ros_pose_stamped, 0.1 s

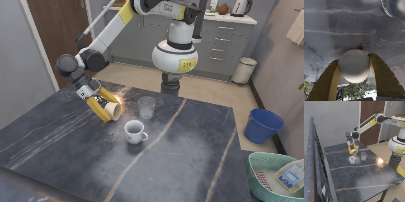R 377 -587 747, 48 48 -73, -71 71 0, 70. Camera 882 -699 1201, -68 41 -61, 48 88 5
pose: {position: {x: 0.3774, y: -0.5874, z: 0.7469}, orientation: {x: -0.356, y: 0.859, z: 0.142, w: 0.339}}
gripper: {position: 0.0704}

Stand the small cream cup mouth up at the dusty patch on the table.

pose: {position: {x: 0.3776, y: -0.5874, z: 0.7460}, orientation: {x: -0.356, y: 0.859, z: 0.141, w: 0.339}}
gripper: {position: 0.1102}
